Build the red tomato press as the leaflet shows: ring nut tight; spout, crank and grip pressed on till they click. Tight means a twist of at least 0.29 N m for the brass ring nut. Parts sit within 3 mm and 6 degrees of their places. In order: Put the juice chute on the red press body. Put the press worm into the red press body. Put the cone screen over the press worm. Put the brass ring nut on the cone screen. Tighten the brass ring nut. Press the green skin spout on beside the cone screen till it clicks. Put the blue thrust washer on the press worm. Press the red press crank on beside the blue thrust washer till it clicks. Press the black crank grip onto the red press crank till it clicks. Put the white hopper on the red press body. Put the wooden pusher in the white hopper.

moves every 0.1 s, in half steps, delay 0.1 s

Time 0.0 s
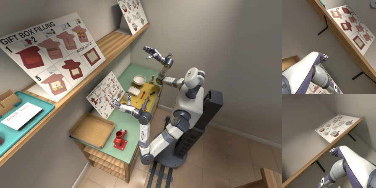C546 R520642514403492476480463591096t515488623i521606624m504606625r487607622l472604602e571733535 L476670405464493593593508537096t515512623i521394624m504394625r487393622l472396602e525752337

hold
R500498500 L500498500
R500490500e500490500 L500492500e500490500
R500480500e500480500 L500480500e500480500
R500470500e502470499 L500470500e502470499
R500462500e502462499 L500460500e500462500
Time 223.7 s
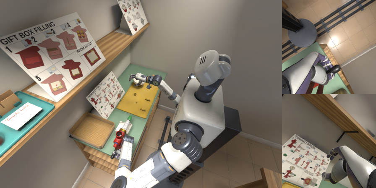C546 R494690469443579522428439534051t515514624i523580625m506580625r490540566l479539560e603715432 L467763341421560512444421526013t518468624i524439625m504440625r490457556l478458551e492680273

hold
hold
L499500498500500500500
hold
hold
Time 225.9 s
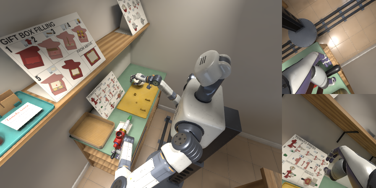C546 R494690469443579522428439533026t515527624i523568625m506568625r490540566l478539560e603715432 L467763341421560513444421526042t516482625i524425625m506425625r490460565l479461558e492680273

R520530550507504483500 L529474486
R530544572513506476500t500499500 L540456481
R535550581515506471500 L535440476
R537554586516506468500 L502424463
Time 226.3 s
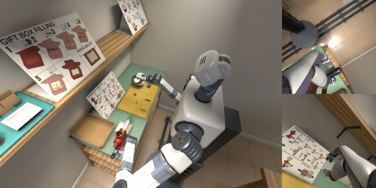C546 R499698481456585530421448532029t515525625i523569625m506569625r490540566l478539560e608712440 L473756338421561513444421526042t516482625i524425625m506425625r490460566l479461559e493677268

R535554587516506468500 L465416455
R535556585516508468500 L439412447
R535554585516508468500 L435412447
R535554585516508468500 L434410445
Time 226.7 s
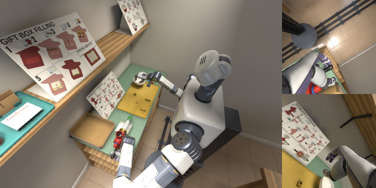C546 R507709498476589540413462531029t515525624i523569625m506569625r490540566l478539560e612707448 L464739329421561513444421526042t516482625i524425625m506425625r490460566l479461559e493665257

R535554587516506468500 L435410447
R535556587514506469500 L435410447
R535556587516506468500 L435410447
R535556585517506470500 L435412447
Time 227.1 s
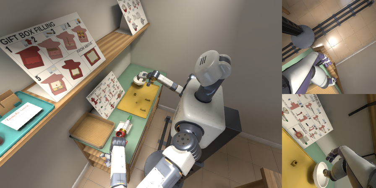C546 R515719515497587549408478532029t515525624i523569625m506569625r490540566l478539560e613703456 L452721319421561513444421525042t516482625i524425625m506425625r490460566l479461559e496652247

R535556585517506470500 L435412447498498501500
R535558587516508468500 L434410445
R534554584514508469500 L434410445
R527542565511506477500 L435410447
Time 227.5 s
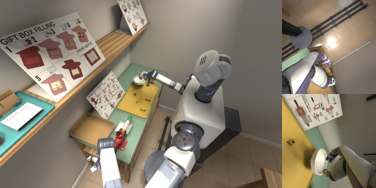C546 R522730532517580557406495535029t515525624i523569625m506569625r490540566l478539560e611699461 L440704308421561512443422525042t516482625i524425625m506425625r490460566l479461559e500644242

R519528544508502485500 L438414450
R510514520505500493500 L451432459
R503504507503500496500 L466456472
L482478486
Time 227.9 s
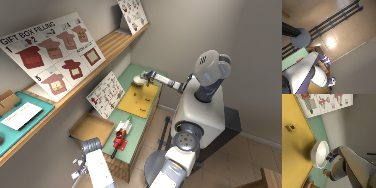C546 R525734538523577560407500536029t515525624i523569625m506569625r490540566l478539560e609698463 L430691300421561512443422525042t516482625i524425625m506425625r490460566l479461559e501640240

hold
hold
L500500500
L502500499
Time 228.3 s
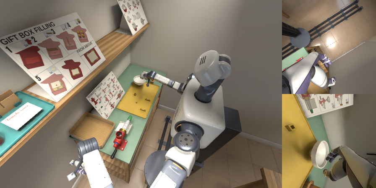C546 R525734538523577560407500536029t515525624i523569625m506569625r490540566l478539560e609698463 L429690300421560512444421526042t516482625i524425625m506425625r490460566l479461559e501640240

R503516505
R505540515
R509560522
R509562524
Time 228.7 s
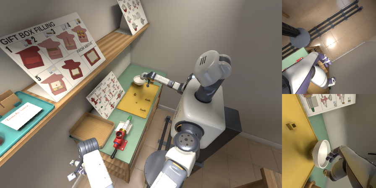C546 R526740540523577560407500536029t515525624i523569625m506569625r490540566l478539560e608699462 L429690300421560512444421526042t516482625i524425625m506425625r490460566l479461559e501640240

R510554520501500502500
R507544514
R504532509
R502520508
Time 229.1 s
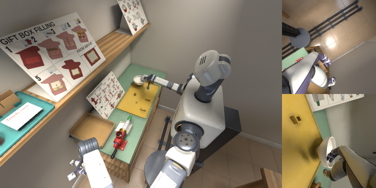C546 R527749543523577560407499536029t515525624i523569625m506569625r490540566l478539560e607700461 L429690300421560512444421526042t516482625i524425625m506425625r490460566l479461559e501640240

hold
R501504502
hold
hold
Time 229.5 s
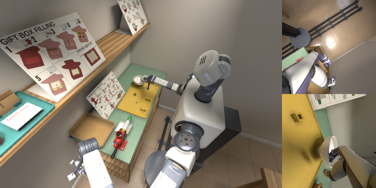C546 R528750544523577560407499536029t515525624i523569625m506569625r490540566l478539560e606700461 L429690300421560512444421526042t516482625i524425625m506425625r490460566l479461559e501640240

hold
Rt500506500i500496500m500495500
hold
Ri500495500m500495500
Rt500505500i500495500m500495500
